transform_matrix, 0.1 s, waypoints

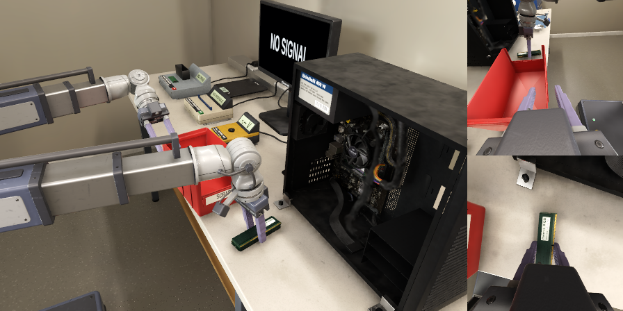R 701 -247 16, 18 4 -98, 21 -98 0, 32. L 584 56 120, 10 -83 -55, -99 -12 1, 40. Camera 396 -778 622, 36 77 -53, 90 -43 -1
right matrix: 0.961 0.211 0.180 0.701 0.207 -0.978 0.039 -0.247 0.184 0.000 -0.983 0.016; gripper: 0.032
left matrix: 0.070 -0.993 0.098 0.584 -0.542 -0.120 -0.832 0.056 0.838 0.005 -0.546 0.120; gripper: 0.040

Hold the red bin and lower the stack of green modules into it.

right matrix: 0.960 0.210 0.183 0.701 0.205 -0.978 0.042 -0.248 0.188 -0.003 -0.982 0.017; gripper: 0.000
left matrix: 0.064 -0.993 0.100 0.584 -0.535 -0.119 -0.836 0.056 0.842 0.000 -0.539 0.121
